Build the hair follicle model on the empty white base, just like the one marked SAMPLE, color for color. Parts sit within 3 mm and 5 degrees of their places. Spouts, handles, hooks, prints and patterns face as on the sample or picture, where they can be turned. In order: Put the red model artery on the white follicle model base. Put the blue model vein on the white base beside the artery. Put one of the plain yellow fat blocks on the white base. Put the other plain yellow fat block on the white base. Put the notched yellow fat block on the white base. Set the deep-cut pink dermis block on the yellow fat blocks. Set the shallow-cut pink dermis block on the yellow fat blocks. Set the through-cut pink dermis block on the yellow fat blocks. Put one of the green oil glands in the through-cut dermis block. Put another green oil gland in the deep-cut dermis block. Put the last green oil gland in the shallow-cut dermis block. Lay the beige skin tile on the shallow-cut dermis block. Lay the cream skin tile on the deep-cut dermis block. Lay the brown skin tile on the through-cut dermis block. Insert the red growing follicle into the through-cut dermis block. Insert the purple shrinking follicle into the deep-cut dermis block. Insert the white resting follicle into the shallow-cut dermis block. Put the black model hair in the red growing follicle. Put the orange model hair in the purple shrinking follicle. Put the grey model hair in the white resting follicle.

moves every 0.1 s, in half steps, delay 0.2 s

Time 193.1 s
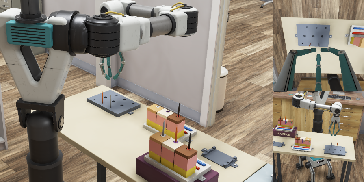C526 R478690679501600499528499404018t500485700i513508700m487507700e545608622

R484550511
R493530503
hold
R498504498502500500500
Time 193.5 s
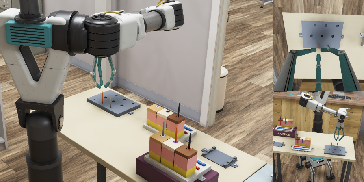C526 R470704685501600500528499404018t500485700i513508700m487507700e535607630

hold
hold
hold
R498512498
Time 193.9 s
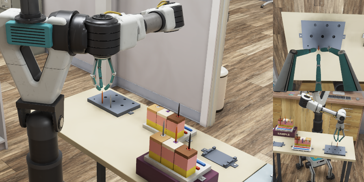C526 R470705685500600500528500404018t500485700i513508700m487507700e535607630

R498530498
R498546498
R498552500
R496552499
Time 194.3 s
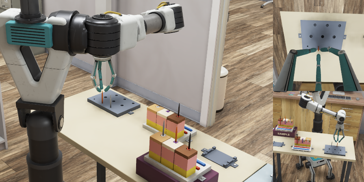C526 R470708685500600500528500404018t500485700i513508700m487507700e535608630

R496546499
R496536497
R498526498t500503500i497498500m503498500
R498514498t500505500i495497500m505497500
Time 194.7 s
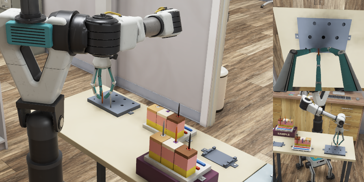C526 R470717685500600500528500404018t500485700i513508700m487507700e533613630

R498508498t500505500i495497500
Rt500505500i495497500m505497500
Rt500505500i495497500m505497500
Rt500505500i495497500m505497500
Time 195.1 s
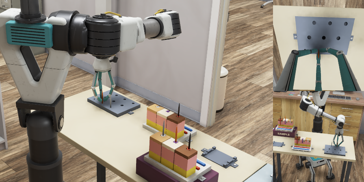C526 R470719685500600500528500404007t500490700i508505700m492505700e533615630

Rt500503499i496498498m504498498
Ri495497497
hold
Ri496498498
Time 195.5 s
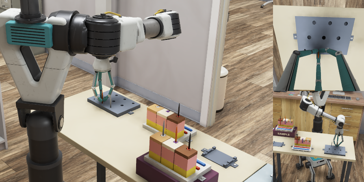C526 R470720685500600500528500404003t500492700i506504700m493504700e533615630

hold
hold
R498492498
R498484498
